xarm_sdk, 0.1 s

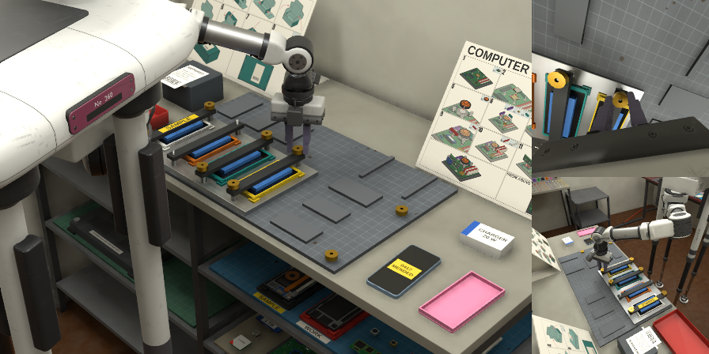R 723 -109 920, 0 0 -100, 29 -96 0, 25. Base. Camera -774 -891 1929, 73 42 -54, 49 -87 -2
arm.set_servo_cartesian([723.2, -108.7, 920.3, 179.7, -0.1, 17.0])
arm.set_gripper_position(192)
base.move(0.0, 0.0, 0.0)

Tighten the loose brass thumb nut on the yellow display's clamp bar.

arm.set_servo_cartesian([723.2, -109.0, 920.5, 180.0, -0.4, -13.5])
arm.set_gripper_position(102)
base.move(0.2, 0.0, 0.0)
